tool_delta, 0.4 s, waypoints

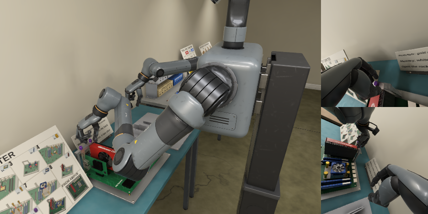R -141 493 1077, 0 100 0, -95 0 -31, 7, tips 16 30 124, 25 63 125, 6 44 74, -13 40 67. L -313 548 834, 1 100 1, 97 -1 24, 20, tips 17 -28 124, 25 -65 125, 6 -65 125, -13 -40 67. Base. Camera 702, 0 43 90, 100 0 0

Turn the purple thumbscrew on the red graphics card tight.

R500500500500500500501t500500500i500499500m500500500r500500499 L501500500502499463501t500501500i500500500r500500500 B500500500
